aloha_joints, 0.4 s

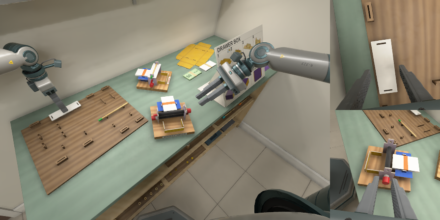R joints 84 73 -91 111 -56 56 119, 526 -275 130, 5 70 -71, 100 -7 0, 28. L joints 92 41 -103 75 -85 79 -26, 715 343 56, 0 0 -100, -86 -51 0, 64. Torso joints 657. Base. Camera 131 -19 579, 63 -16 -76, -24 -97 0
[1.609, 0.716, -1.799, 1.302, -1.490, 1.377, -0.460, 0.50, 1.459, 1.273, -1.592, 1.942, -0.980, 0.980, 2.073, 0.22, 0.657, 0.000, 0.000, 0.000]

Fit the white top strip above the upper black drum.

[1.610, 0.712, -1.813, 1.297, -1.486, 1.369, -0.466, 0.50, 1.462, 1.273, -1.591, 1.943, -0.979, 0.983, 2.075, 0.22, 0.655, 0.000, 0.000, 0.000]
